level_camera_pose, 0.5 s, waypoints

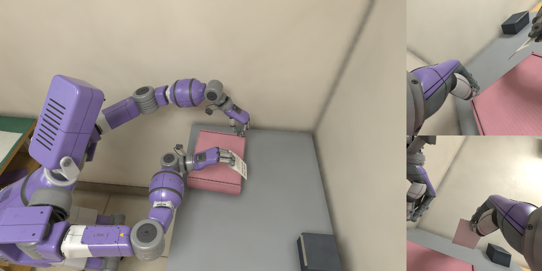R 108 829 630, 85 50 16, 52 -84 -13, 0, tips 15 43 123, 21 54 124, 4 57 125, -13 56 121. L 161 864 795, 10 99 -3, -95 10 31, 0, tips 15 -42 124, 21 -52 126, 4 -51 125, -13 -51 121. Base. Camera 1002, 1 74 67, 100 -1 0
R527707408585550516552416487000t500500500i500500500m500500500r500500500 L540716449510599497405510531000t500500500i500500500m500500500r500500500 B500500500

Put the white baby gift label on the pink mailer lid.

R514712432586549514551415485000t501506498i500495498m500498499 L541717449510599496406510533000t500497499i500503499m500501499
